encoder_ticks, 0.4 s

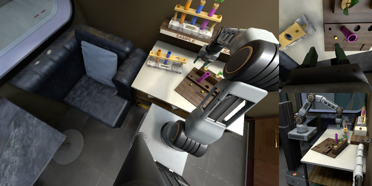R joints -3 29 91 0 60 9, 553 30 197, 0 1 -100, -10 -99 -1, 52. Torso joints 499. Base. Camera -10 193 701, 33 17 -93, 47 -88 0
2009,2378,3079,2052,2735,2152,52,499,0,0,2048

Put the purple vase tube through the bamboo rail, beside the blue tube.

2114,2377,3116,2047,2701,2133,52,499,0,0,2048
